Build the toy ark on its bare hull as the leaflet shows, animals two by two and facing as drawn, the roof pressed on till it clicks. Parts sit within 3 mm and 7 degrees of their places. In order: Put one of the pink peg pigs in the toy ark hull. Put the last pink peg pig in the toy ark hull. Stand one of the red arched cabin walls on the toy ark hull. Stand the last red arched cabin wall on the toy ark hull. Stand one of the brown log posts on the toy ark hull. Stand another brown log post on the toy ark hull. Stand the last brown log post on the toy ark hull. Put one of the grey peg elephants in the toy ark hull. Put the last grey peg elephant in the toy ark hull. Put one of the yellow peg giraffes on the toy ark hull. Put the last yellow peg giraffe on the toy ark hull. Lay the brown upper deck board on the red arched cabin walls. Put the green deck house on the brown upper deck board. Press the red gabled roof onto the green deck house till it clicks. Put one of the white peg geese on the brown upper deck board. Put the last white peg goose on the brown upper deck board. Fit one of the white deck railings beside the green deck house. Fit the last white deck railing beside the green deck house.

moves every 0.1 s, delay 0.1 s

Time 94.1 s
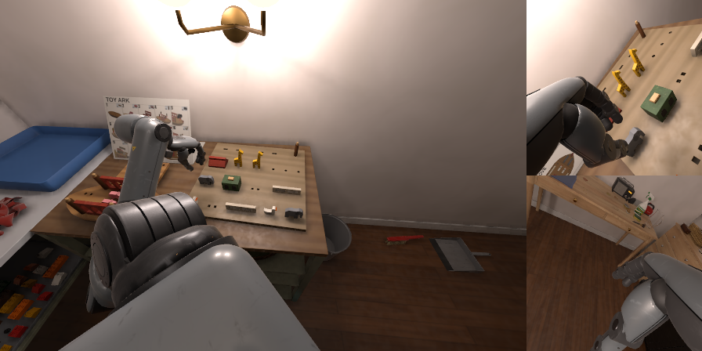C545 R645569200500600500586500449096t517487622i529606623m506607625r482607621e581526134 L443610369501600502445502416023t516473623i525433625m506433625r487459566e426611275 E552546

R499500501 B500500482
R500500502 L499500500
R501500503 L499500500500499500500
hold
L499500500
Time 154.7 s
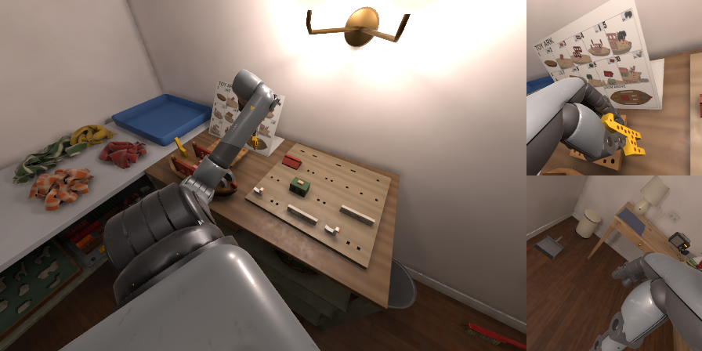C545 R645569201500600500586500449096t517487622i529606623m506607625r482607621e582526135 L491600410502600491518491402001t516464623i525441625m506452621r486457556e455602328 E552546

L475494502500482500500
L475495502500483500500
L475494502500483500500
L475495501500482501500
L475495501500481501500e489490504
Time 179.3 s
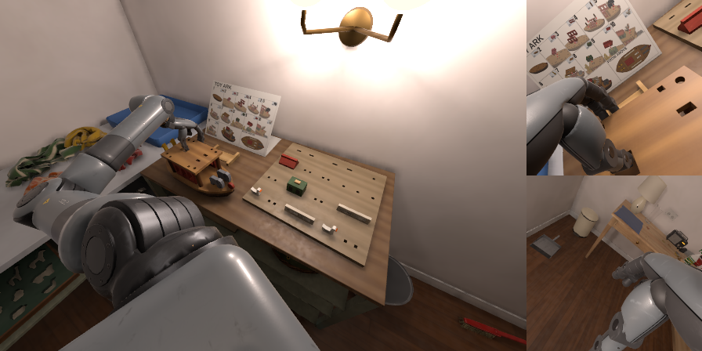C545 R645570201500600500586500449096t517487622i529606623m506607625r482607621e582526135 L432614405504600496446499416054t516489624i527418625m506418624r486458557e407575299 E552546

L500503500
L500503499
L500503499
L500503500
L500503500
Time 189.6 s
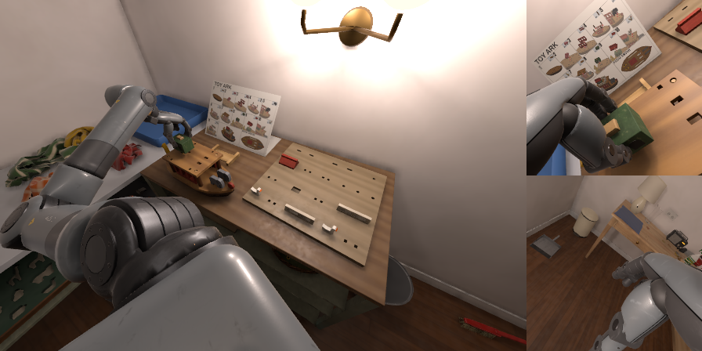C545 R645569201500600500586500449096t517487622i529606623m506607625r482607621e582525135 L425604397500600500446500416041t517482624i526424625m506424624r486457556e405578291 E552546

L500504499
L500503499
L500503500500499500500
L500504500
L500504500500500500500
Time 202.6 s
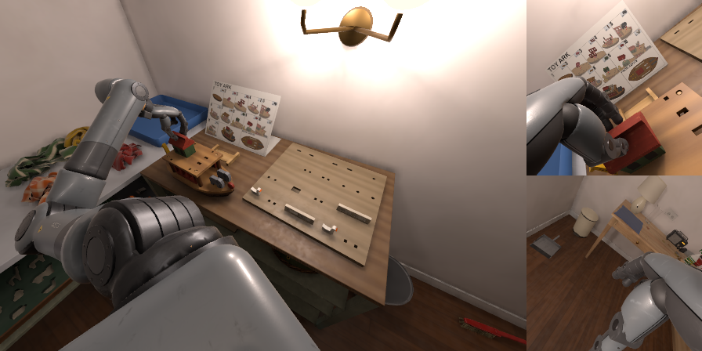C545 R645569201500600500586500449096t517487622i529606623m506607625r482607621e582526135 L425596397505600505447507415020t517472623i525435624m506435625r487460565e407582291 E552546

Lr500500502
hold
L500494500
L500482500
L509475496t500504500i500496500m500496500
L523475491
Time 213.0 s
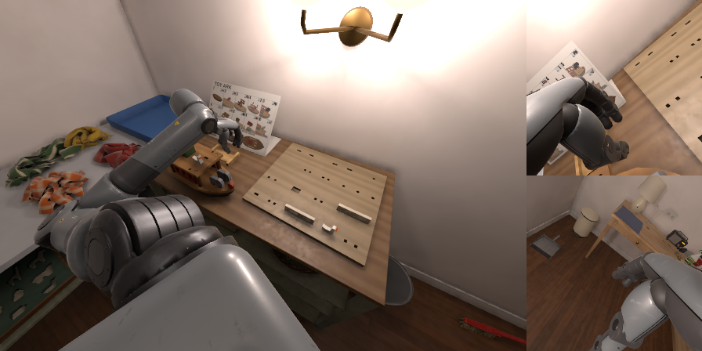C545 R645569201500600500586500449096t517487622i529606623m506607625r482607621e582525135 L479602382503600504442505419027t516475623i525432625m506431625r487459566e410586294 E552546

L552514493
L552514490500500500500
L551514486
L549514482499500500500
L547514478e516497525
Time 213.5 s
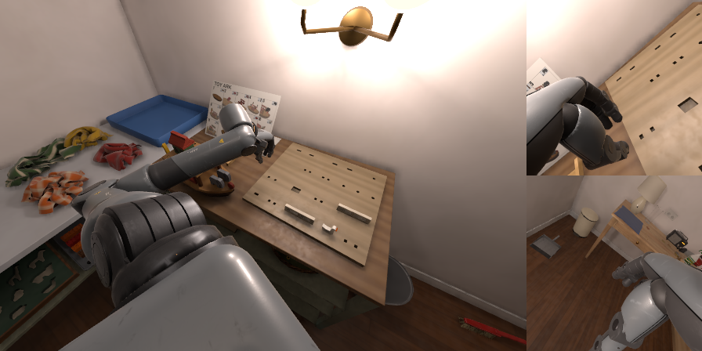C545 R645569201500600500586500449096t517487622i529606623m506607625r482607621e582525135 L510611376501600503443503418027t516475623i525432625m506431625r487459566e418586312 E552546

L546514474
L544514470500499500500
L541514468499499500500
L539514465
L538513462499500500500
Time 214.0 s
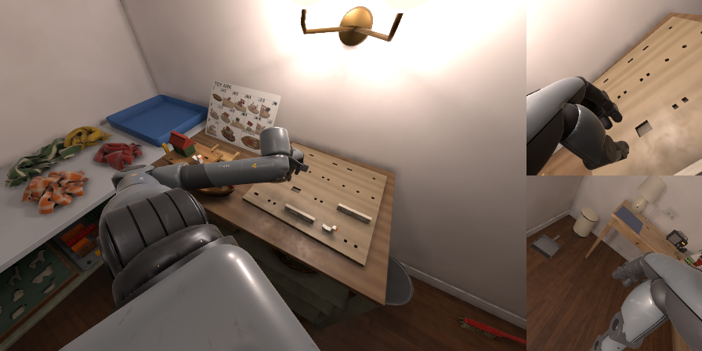C545 R645569201500600500586500449096t517487622i529606623m506607625r482607621e582526135 L534618359501600502444502417027t516475623i525432625m506431625r487459566e431587325 E552546

L536513460
L534514459499500500500
L532515458
L530515458499500500500
L527516461e534519499
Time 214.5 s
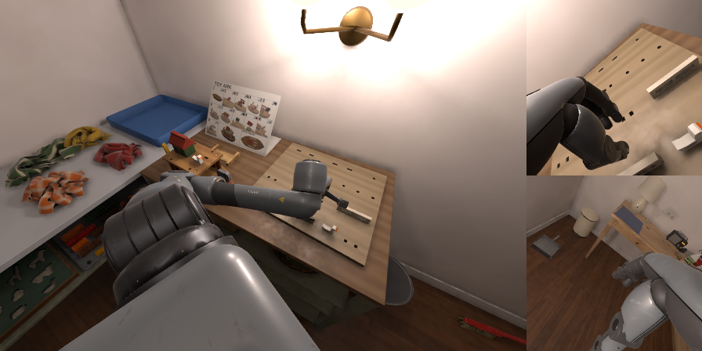C545 R645569201500600500586500449096t517487622i529606623m506607625r482607621e582526135 L552626337500600501445501416027t516475623i525432625m506431625r487459566e450599329 E552546

L523517467e528515497
L515517477
L509515486499501500500
L504509494
hold
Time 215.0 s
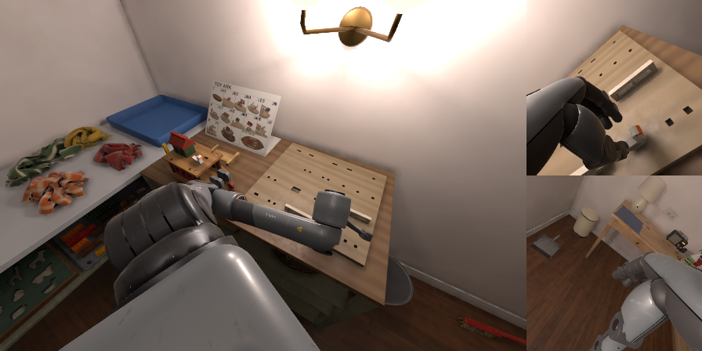C545 R645569201500600500586500449096t517487622i529606623m506607625r482607621e582526135 L560634326500600500444500417027t516475623i525432625m506431625r487459566e460605327 E552546

hold
L499500500
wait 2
L499507501500499500500
L497515502
L497520502499499500500
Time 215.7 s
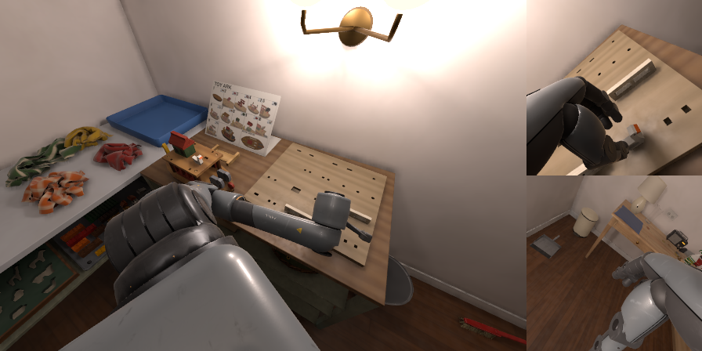C545 R645569201500600500586500449096t517487622i529606623m506607625r482607621e582526135 L560636326500600500445500417027t516475623i525432625m506431625r487459566e459605327 E552546

L498521501499498500500t500498501i500503500m500503500
L499519500t500496501i499505500m500505500
L500514500i499505500m500505500
L500507500t500495500i499506500m500505500
Lt500494500i499506500m500505500
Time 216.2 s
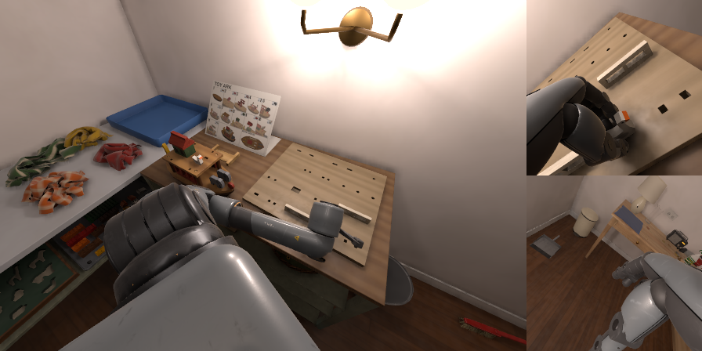C545 R645569201500600500586500449096t517487622i529606623m506607625r482607621e582526135 L559646326500600499447499415019t516472624i525436625m506436625r487459566e457607324 E552546

L500500500t500494500i499506500m500505500
Lt500494500i499506500m500505500
Lt501497499i500502499m500501499
Lt502484495i499508497m500506497r500500499
Lt504471487i499514493m500512493r500500497
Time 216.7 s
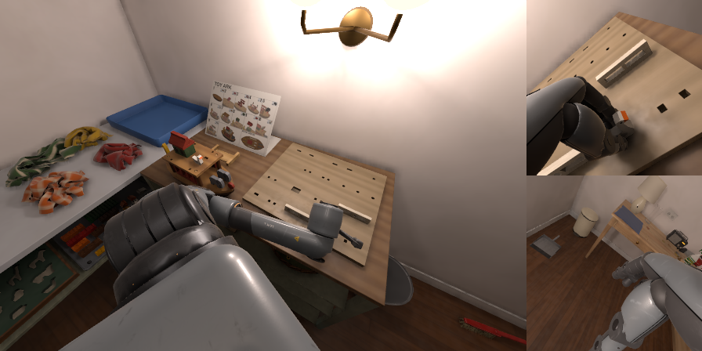C545 R645569201500600500586500449096t517487622i529606623m506607625r482607621e582526135 L559646327500600499447500415011t516468624i525441625m506440625r487459566e457607324 E552546

Lt505463481i498519491m500517491
L500498500t505465482r500500497
L500490500i498520491r500500497
L499481501t506466483e502494507
L497470505r500500497
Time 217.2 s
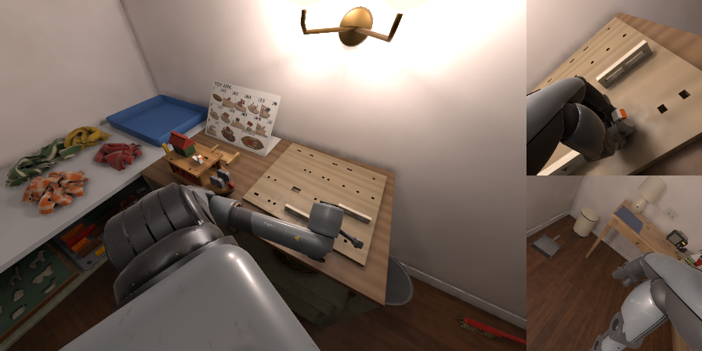C545 R645569201500600500586500449096t517487622i529606623m506607625r482607621e582526135 L559643326500600499447499415007t516465623i525441625m506441624r487459562e457606325 E552546

L495463511
L487466523m500517491r500499497
L479472535
L474480542
L472485545r500499498
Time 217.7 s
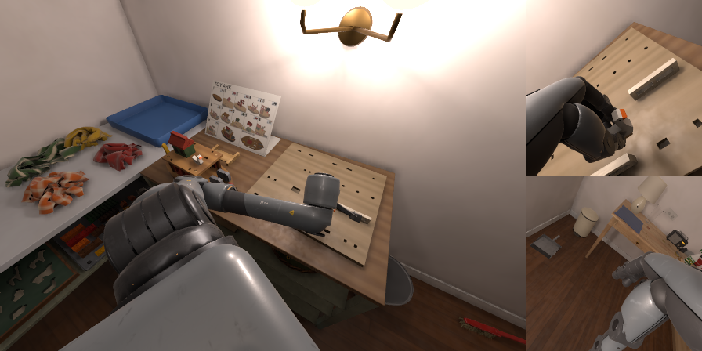C545 R645569201500600500586500449096t517487622i529606623m506607625r482607621e582526135 L552626339500600499446500416007t516465623i525441625m506441624r487458558e448597329 E552546

L471487546e467475500
L470487544
L467487542
L465487541501499500500
L463487539
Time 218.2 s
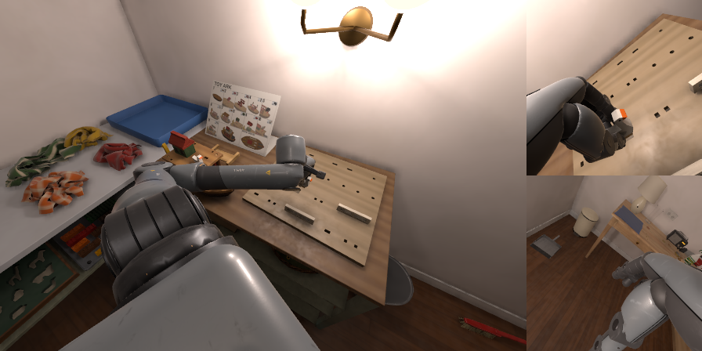C545 R645569201500600500586500449096t517487622i529606623m506607625r482607621e582525135 L537620360500600499446499416007t516465623i525441625m506441624r486458556e434587328 E552546

L460487536
L457487532
L455486529
L453486525501500501500
L452487521
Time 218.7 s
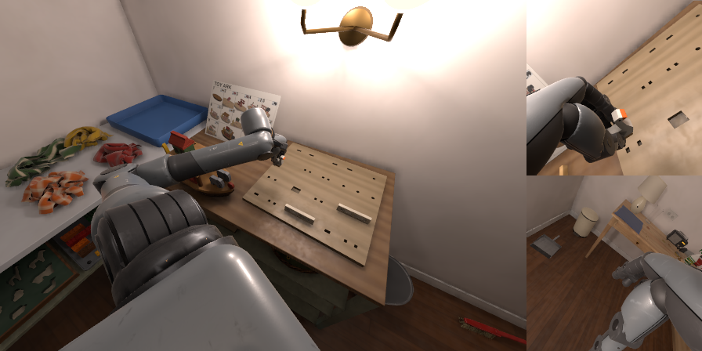C545 R645569201500600500586500449096t517487622i529606623m506607625r482607621e582526135 L512611381501600500446500416007t516465623i525441625m506441624r486458556e419583316 E552546

L450487517
L448487513
L447487509500499501500
L448487506
L447488504
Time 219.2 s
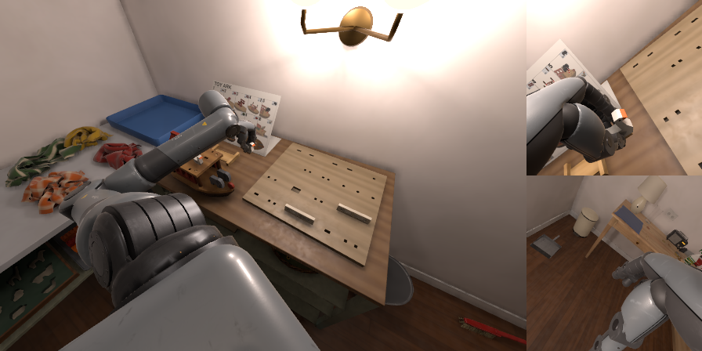C545 R645569201500600500586500449096t517487622i529606623m506607625r482607621e582526135 L484604388500600500446500416007t516465623i525441625m506441624r486458556e412584303 E552546

L447489502
L447490500
L447494499
L453503498
L462512498
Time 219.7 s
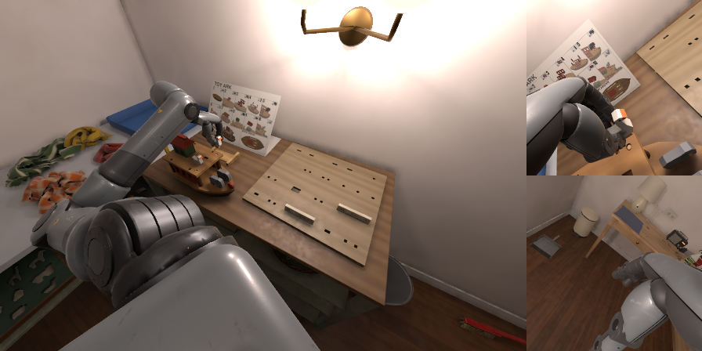C545 R645569201500600500586500449096t517487622i529606623m506607625r482607621e582526135 L457599389500600500446500416007t516465623i525441625m506441624r486458556e409585293 E552546

L478518499
L493519500
L500513501
hold
hold
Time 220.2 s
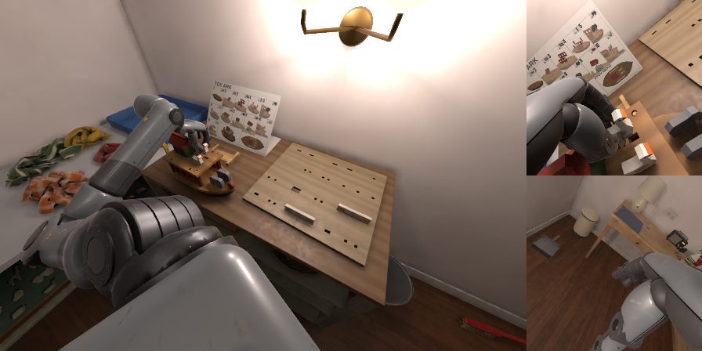C545 R645569201500600500586500449096t517487622i529606623m506607625r482607621e582525135 L447607388500600500446500416007t516465623i525441625m506441624r486458556e408588288 E552546

hold
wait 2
L500502499501499499500
L499504499
L499505499502499499500
L499505499502499498500
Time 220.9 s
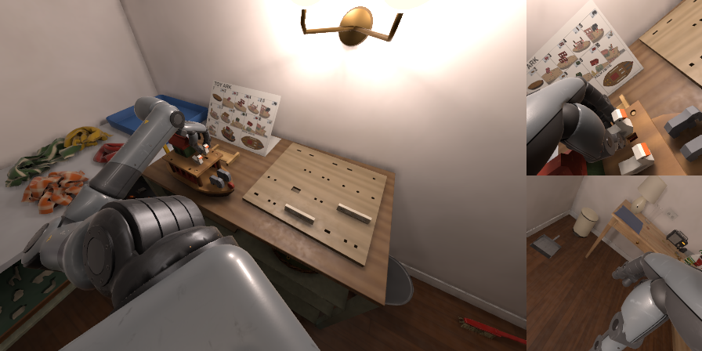C545 R645569201500600500586500449096t517487622i529606623m506607625r482607621e582526135 L446608388501600501447502415007t516465623i525441625m506441624r486458556e409589286 E552546

L500505499502499498500
L500505499
L500504499501499500500
L500504500
L500504500
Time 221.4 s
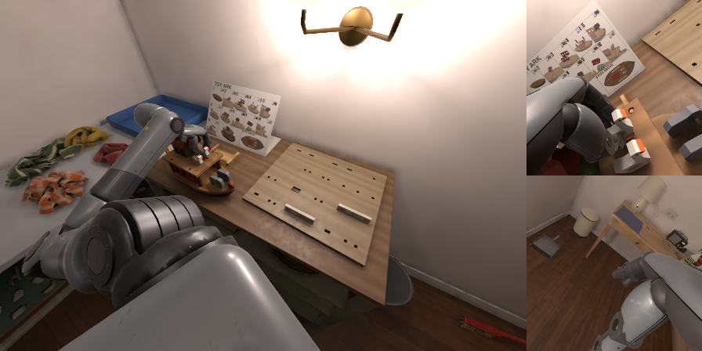C545 R645569201500600500586500449096t517487622i529606623m506607625r482607621e582526135 L446611388503600504449505414007t516465623i525441625m506441624r486458556e410591283 E552546

L500504500
L500503500
L500504500
L500505500t507466484i498521491m500518491
L500504500
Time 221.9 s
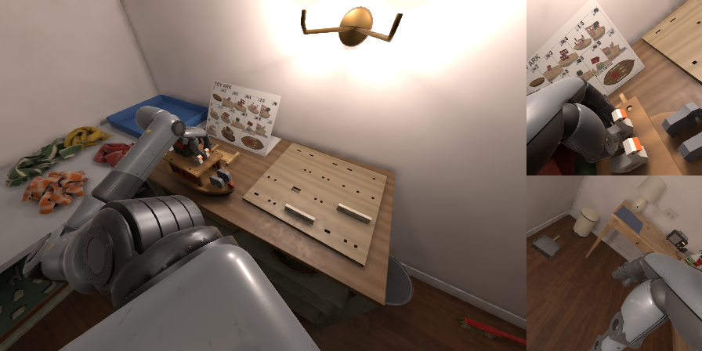C545 R645569201500600500586500449096t517487622i529606623m506607625r482607621e582526135 L446613388503600504449505414007t516465623i525441625m506441624r486458556e410592283 E552546

hold
hold
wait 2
L500501500t505473489i499516494m500513494
Lt501491497i500506498m500505498
L500501499t500501500i500499500m500499500
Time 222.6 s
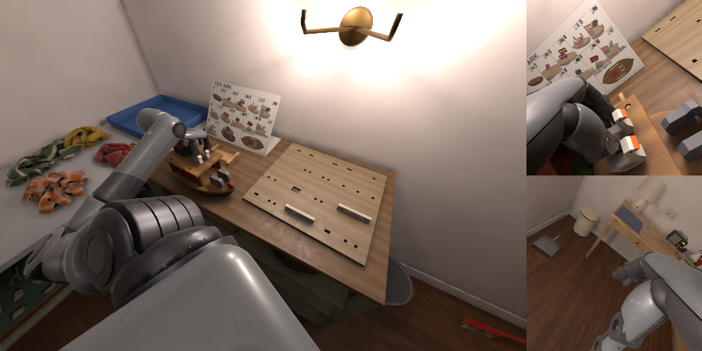C545 R645569201500600500586500449096t517487622i529606623m506607625r482607621e582526135 L446614388503600504449505414008t517466623i525441625m506441624r486458556e410592283 E552546

Lt500501500i500499500m500499500
Lt500501500i500498500m500498500
Lt500502500i500498500m500498500
Lt500505500i500496499m500496499r500501502
L500501500t500506500i500496499m500496499r500501505
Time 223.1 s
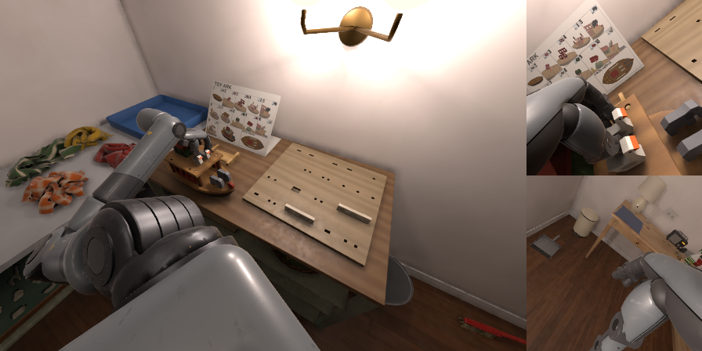C545 R645569201500600500586500449096t517487622i529606623m506607625r482607621e582526135 L446614388503600504449505414014t516468623i525437625m506437624r487458557e410592283 E552546

Li500498500m500497500r500501505
Lt501505501m500500501r500501506
Lr500501505
Lt501504501r500501504
L500493500r500500503
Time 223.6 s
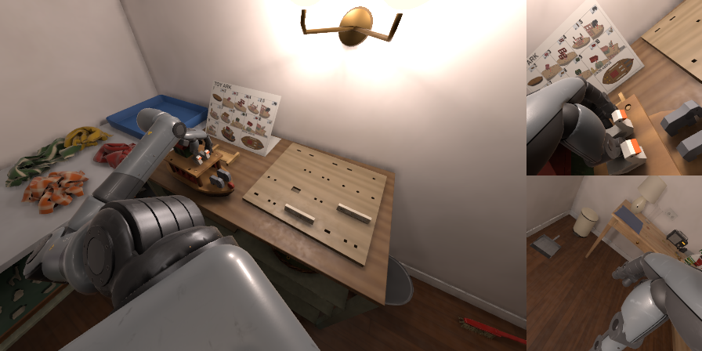C545 R645569201500600500586500449096t517487622i529606623m506607625r482607621e582526135 L446614388503600504449505414019t517471623i525435625m506435625r487460565e410592283 E552546

L500481500t500505501i500499500m500499500e495491504
L501467500t500505501i500497500m500497500
L504458500t500501500
L519466498t500499500
L538482495
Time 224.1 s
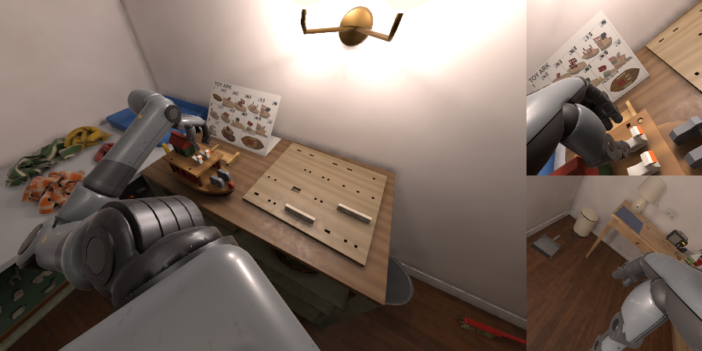C545 R645569201500600500586500449096t517487622i529606623m506607625r482607621e582526135 L450598387503600504449505414026t517476624i525432625m506433625r487460567e408586288 E552546

L548497493499501500500
L551508492
L551515491
L549518489499501500500
L548518487e505499514
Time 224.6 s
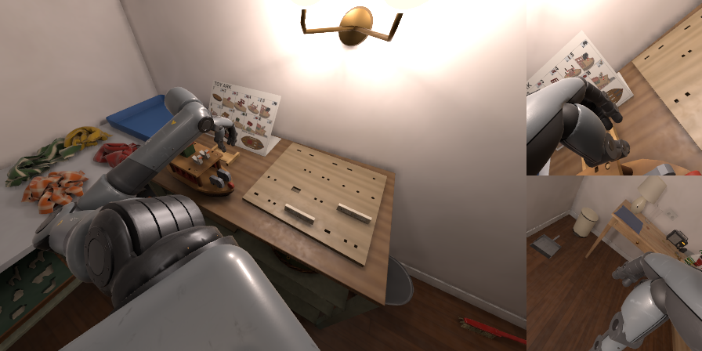C545 R645569201500600500586500449096t517487622i529606623m506607625r482607621e582525135 L477602382502600503448503415026t517475624i525432625m506432625r487460567e410587295 E552546

L548518485
L548518483500501500500
L546519480
L544519477499501500500
L543519475499501500500
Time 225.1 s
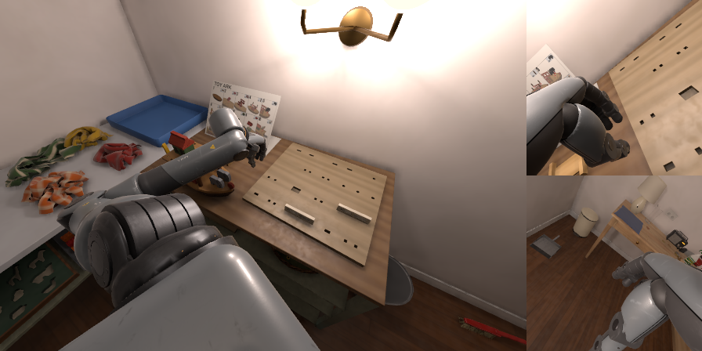C545 R645569201500600500586500449096t517487622i529606623m506607625r482607621e582525135 L503613372501600502447502415026t517475624i525432625m506432625r487460567e414588304 E552546

L542519473499501500500e512501519
L541518471
L539518469499501500500
L538518466499502500500
L537519465
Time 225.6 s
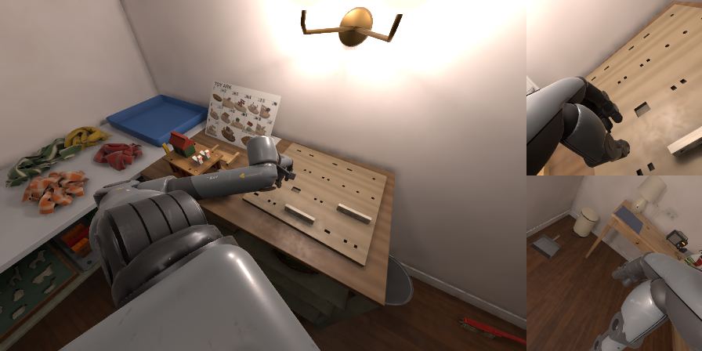C545 R645570201500600500586500449096t517487622i529606623m506607625r482607621e582526135 L525623356500600501446501416026t517475624i525432625m506432625r487460567e424591315 E552546

L536520465499501500500
L532520467
L527519470e524516507
L520519477
L512517486
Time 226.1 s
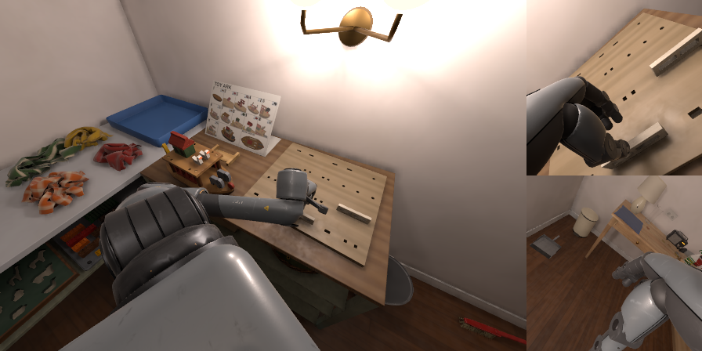C545 R645570201500600500586500449096t517487622i529606623m506607625r482607621e582526135 L541634339500600500446500416026t517475624i525432625m506432625r487460567e437600320 E552546

L506511493
hold
L500501500
hold
hold
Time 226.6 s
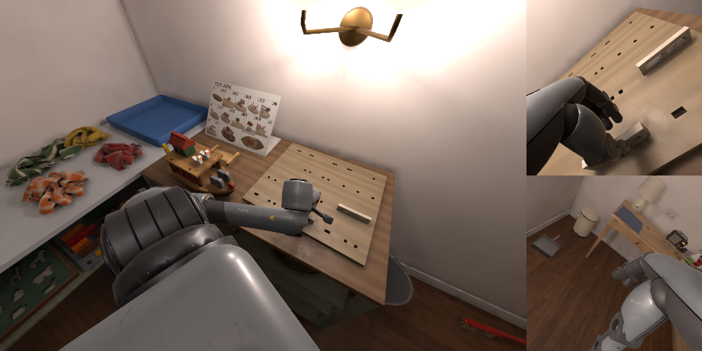C545 R645569201500600500586500449096t517487622i529606623m506607625r482607621e582526135 L543637338500600500445500416026t517475624i525432625m506432625r487460567e439602319 E552546

L499504499
L499509498t500497500i500502500m500502500
L499512498t500493500i499506500m500506500
L499511499i499506500
L500507500t500494500i499507500m500506500
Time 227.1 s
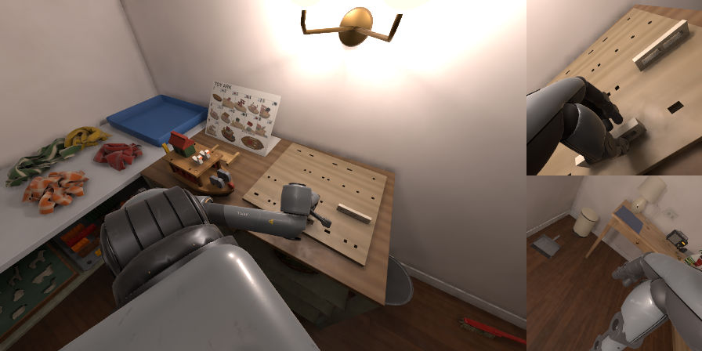C545 R645569201500600500586500449096t517487622i529606623m506607625r482607621e582526135 L542642337500600500445500416016t517469624i525437625m506437625r487460567e438602318 E552546

L500503500t500494500i499507500m500506500
Lt499494500i499507500m500506500
Lt500498499i500503499m500502499
Lt501491497i500505498m500504498r500500499
Lt502483493i499508496m500506496r500500497
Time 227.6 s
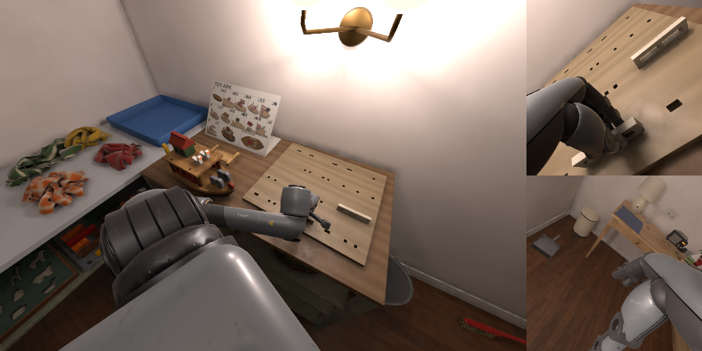C545 R645570201500600500586500449096t517487622i529606623m506607625r482607621e582526135 L542642337500600500445500416009t517467625i524442625m506441625r487460567e438602318 E552546

Lt502479492i499510496m500508496
Lt502481493r500500497
Lr500500497
L500493500r500500497
L499484501r500500497
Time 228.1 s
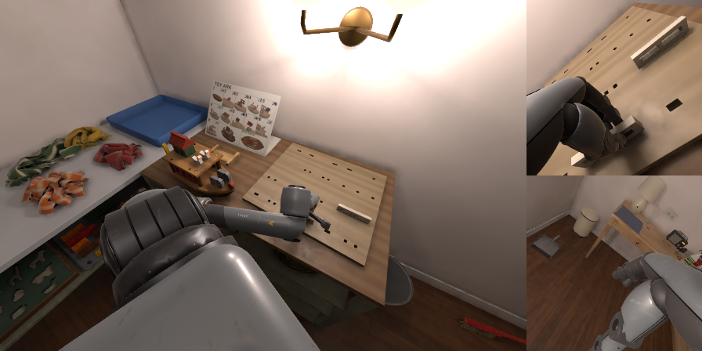C545 R645569201500600500586500449096t517487622i529606623m506607625r482607621e582526135 L542641337500600500445500416007t517465623i525442625m506441625r487459562e438602318 E552546

L494476508
L487472517r500499497
L479471526500500501500
L474473533e477476502
L470476537r500499498
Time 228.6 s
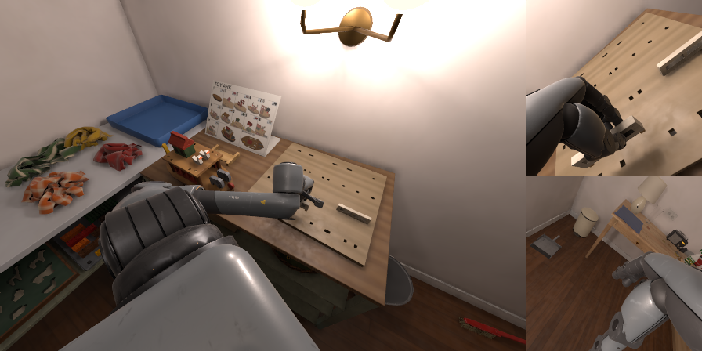C545 R645570201500600500586500449096t517487622i529606623m506607625r482607621e582526135 L534627348500600499445499416007t517465623i525442625m506441625r487458558e430594320 E552546

L468477538
L467479538
L466479537500499500500
L464479536
L463479534
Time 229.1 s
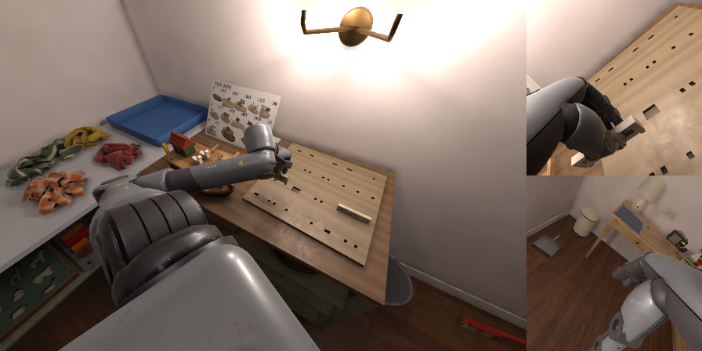C545 R645569201500600500586500449096t517487622i529606623m506607625r482607621e582526135 L517616366500600499445499416007t517465623i525442625m506441625r486458556e421588315 E552546

L461480532
L460480530
L458479527
L457479525
L455482524
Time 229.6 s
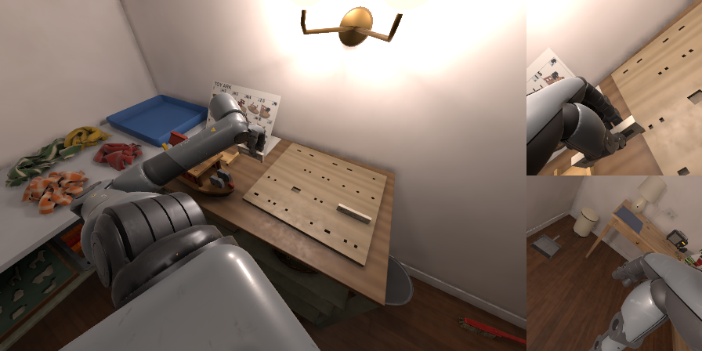C545 R645569201500600500586500449096t517487622i529606623m506607625r482607621e582526135 L493603384500600499445499416007t517465623i525442625m506441625r486458556e415586308 E552546

L453485522500499501500
L451490520
L451493519
L450496517
L449498515t503482494
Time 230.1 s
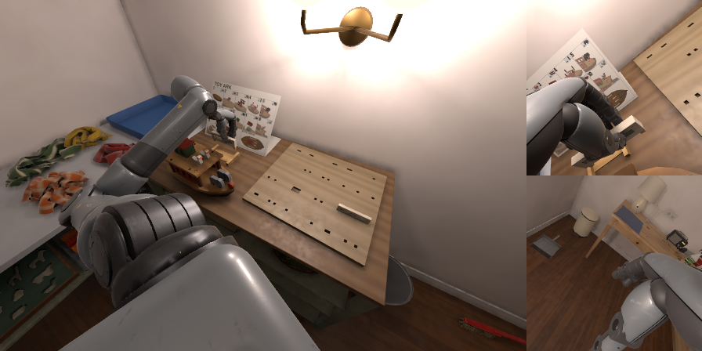C545 R645569201500600500586500449096t517487622i529606623m506607625r482607621e582526135 L469598394500600499446499416007t517465623i525442625m506441625r486458556e413585304 E552546

L452503513
L459509511
L472514508
L485517504e498502494
L495514501e498501495
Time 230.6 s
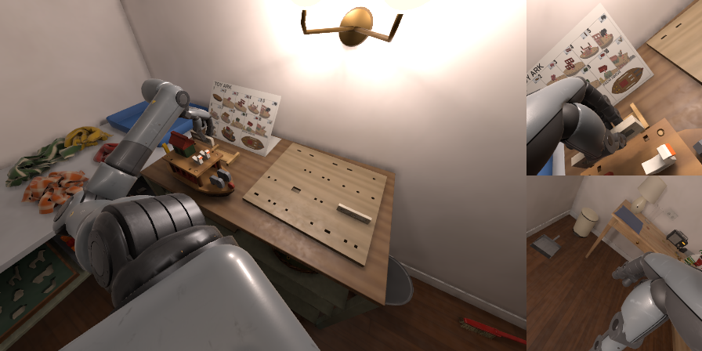C545 R645569201500600500586500449096t517487622i529606623m506607625r482607621e582526135 L447603400500600499446499416007t517465623i525442625m506441625r486458556e412586300 E552546

L499505500
hold
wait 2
L500502500501500500500
L500503500
L499504500501500500500
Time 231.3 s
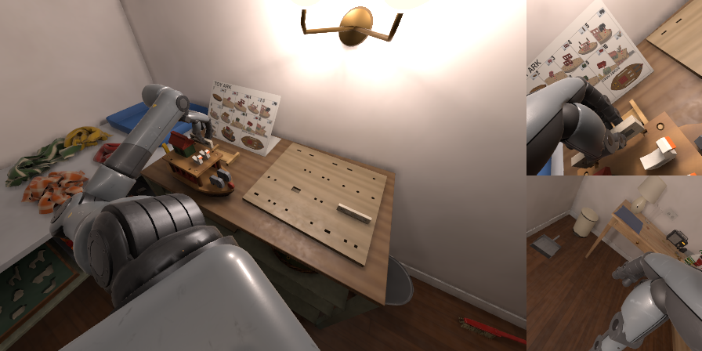C545 R645569201500600500586500449096t517487622i529606623m506607625r482607621e582526135 L447605400500600500446500416007t517465623i525442625m506441625r486458556e412587299 E552546

L499505500501500499500
L500505499501500499500
L500504499
L500503500
L500504500
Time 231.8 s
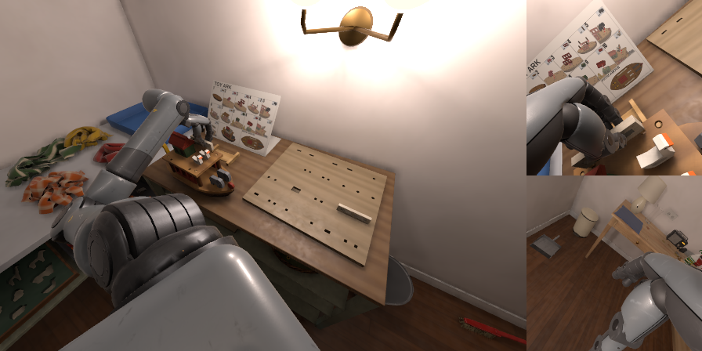C545 R645569201500600500586500449096t517487622i529606623m506607625r482607621e582526135 L447607400500600501446501416007t517465623i525442625m506441625r486458556e412588298 E552546

L500504500
L500504500
L500503500
L500503500
L500503500
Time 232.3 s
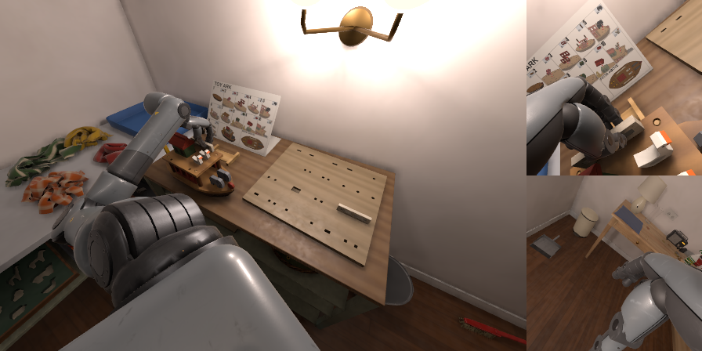C545 R645569201500600500586500449096t517487622i529606623m506607625r482607621e582526135 L447610400501600501446501416007t517465623i525442625m506441625r486458556e412589298 E552546

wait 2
Lt503484494
L500501500t501493498i500504499m500503499
Lt500501500i500499500m500499500
hold
Lt500501500i500498500m500498500
Lt500502500i500498500m500498500
Lt500504500i500496500m500496500
